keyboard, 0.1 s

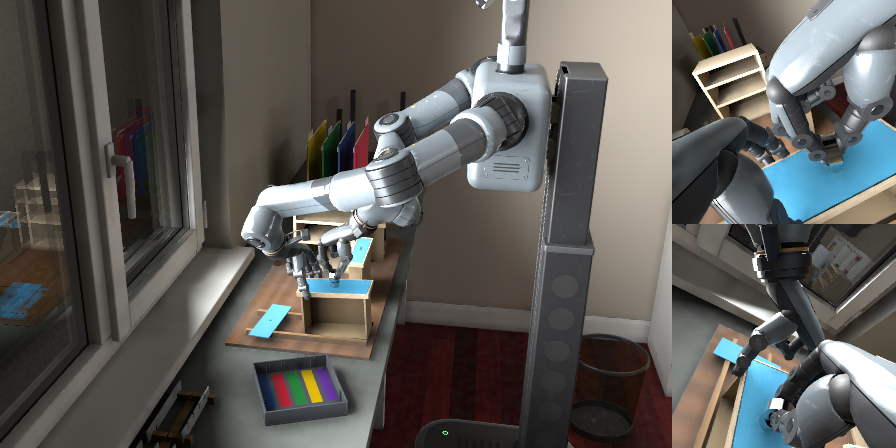R 1 804 1697, -1 100 0, -86 -1 51, 0, tips 17 40 121, 24 52 124, 6 59 123, -14 43 57. L -55 837 1706, 34 94 -6, -19 0 -98, 70, tips 16 -3 124, 28 -90 125, 6 -90 125, -14 -43 57. Base. Camera 967, 0 37 93, 100 -1 0

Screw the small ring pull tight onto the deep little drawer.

R> w1 e4 L> x15
